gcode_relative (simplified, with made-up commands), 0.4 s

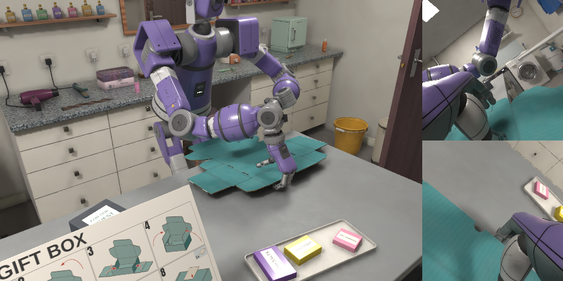R 564 -52 864, -34 -3 -94, 94 8 -34, 71, tips -4 -27 113, 21 60 125, 4 59 125, -13 60 122. L 299 44 907, 1 -56 -83, -2 83 -56, 52, tips 15 -13 125, 21 -80 125, 4 -80 125, -12 -81 122. Base. Camera 1214 -752 1467, -74 51 -44, 58 82 -3

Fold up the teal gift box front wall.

T1 G91 G1 X0.0 Y0.0 Z0.0 A0.0 B0.0 C0.0 S71.3
T2 G91 G1 X72.2 Y-16.9 Z-18.5 A3.3 B0.1 C0.2 S51.8
